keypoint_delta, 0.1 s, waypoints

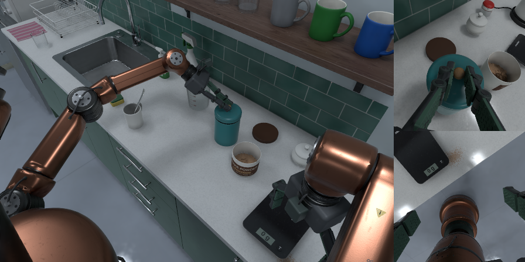R 201 596 252, 0 100 1, 41 1 -91, 138. L 100 721 826, 74 64 -20, -27 1 -96, 19. Camera 1824, -2 73 69, 100 2 0

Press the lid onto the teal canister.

R499500501500501498503499499 L500507499505499519495500481
